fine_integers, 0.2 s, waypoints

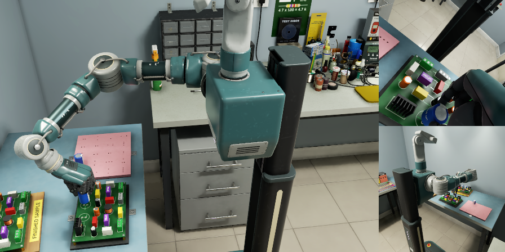R 500 -16 71, 0 0 -100, -100 1 0, 14, tips 16 27 124, 16 66 125, 7 45 62, -10 44 56, -22 42 51. Base. Camera 295 856 885, -12 -82 -56, -99 14 0
49967,-1633,7136,22119,-22298,-46,1371,1562,2704,12423,1607,6604,12530,672,4546,6218,-999,4355,5557,-2192,4185,5063,0,0,0

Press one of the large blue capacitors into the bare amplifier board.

49986,-1704,6288,22139,-22325,-35,0,1894,4415,11882,1707,4904,12030,675,4469,6283,-1012,4382,5541,-2153,4185,5060,-13,-12,2
